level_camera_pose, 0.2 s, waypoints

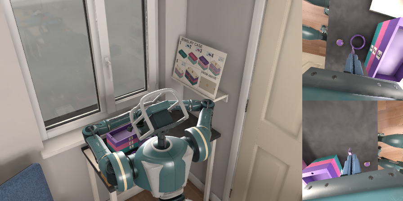R 14 1104 1409, -1 100 0, 58 0 -81, 2. L -93 1106 1340, -1 100 0, -58 0 81, 2. Base. Camera 1240, -1 52 85, 100 2 0
R503776602499600500558500419002 L477777585499600500442500581002 B500500500

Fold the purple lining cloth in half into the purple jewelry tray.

R495773602499600500559501419000 L468773585499600500448500585000 B500501500
